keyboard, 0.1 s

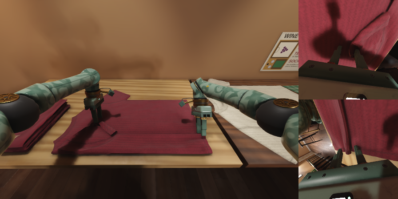R 242 428 340, 1 79 -61, 0 61 79, 36. L -272 427 429, 0 97 -25, 0 -25 -97, 40. Base. Head 0 36. Camera 461, 0 58 81, 100 0 0

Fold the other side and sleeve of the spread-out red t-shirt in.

R> r3 w1 i1 L> f1 i1
